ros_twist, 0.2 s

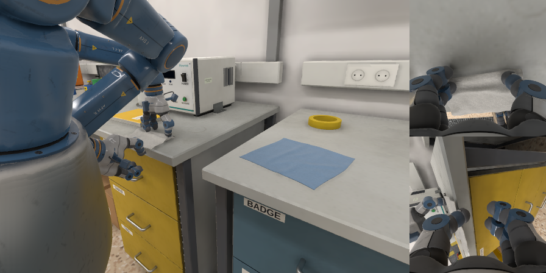R 382 -161 863, 64 -56 -52, -30 45 -84, 24, tips 0 -24 116, 15 23 118, -15 23 118. L 536 -215 903, 3 -2 -100, -75 -66 -1, 73, tips 0 49 116, 15 -47 117, -16 -48 118. Camera -198 -318 1135, 93 -7 -35, -9 -100 -4

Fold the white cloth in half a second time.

right_twist: {linear: {x: 0.000, y: 0.000, z: 0.000}, angular: {x: 0.02, y: -0.03, z: 0.04}}
right_gripper: {position: 0.024}
right_thumb: {thumb_x: 0.000, thumb_y: 0.000, thumb_z: 0.000}
right_index: {index_x: 0.000, index_y: 0.000, index_z: 0.000}
right_middle: {middle_x: 0.000, middle_y: 0.000, middle_z: 0.000}
left_twist: {linear: {x: 0.000, y: 0.000, z: 0.000}, angular: {x: 0.00, y: 0.00, z: 0.00}}
left_gripper: {position: 0.073}
left_thumb: {thumb_x: 0.000, thumb_y: 0.000, thumb_z: 0.000}
left_index: {index_x: 0.000, index_y: 0.000, index_z: 0.000}
left_middle: {middle_x: 0.000, middle_y: 0.000, middle_z: 0.000}
